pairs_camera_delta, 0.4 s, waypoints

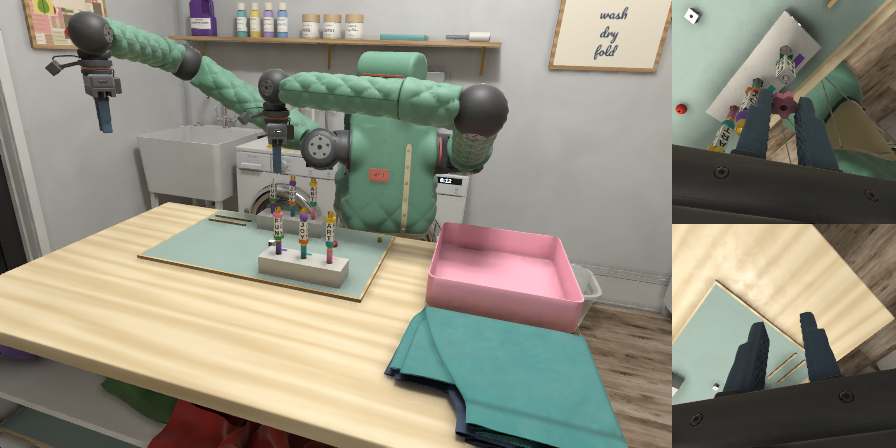R -557 -235 1037, -3 93 36, -60 -31 74, 28. L -159 -153 1162, -3 93 36, -18 -36 91, 21. Camera 1322, 3 -93 -36

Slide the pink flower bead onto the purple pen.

R: position x=+0 y=+0 z=+0 | L: position x=-10 y=+15 z=+4 grip=-5
